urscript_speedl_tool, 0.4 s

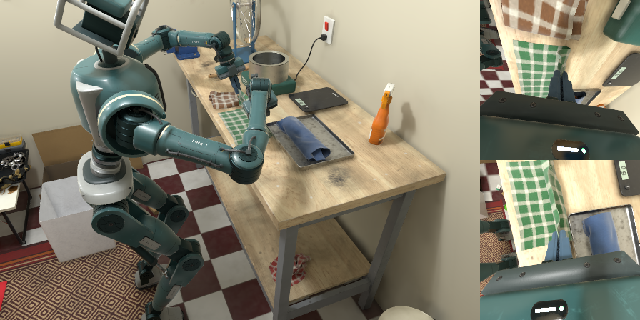R 66 667 1129, 4 82 57, 91 -27 32, 2. L -16 668 1340, 31 94 -11, 91 -26 33, 2. Base. Camera 1647, -1 61 79, 100 1 0

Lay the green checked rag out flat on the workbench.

speedl(in_tool([-0.010, -0.054, 0.015, -0.16, -0.01, -0.10]), a=5) # right
rq_move(248) # right
speedl(in_tool([0.004, -0.057, 0.016, -0.18, 0.00, 0.04]), a=5) # left
rq_move(247) # left
set_base([0.000, 0.000, 0.000])
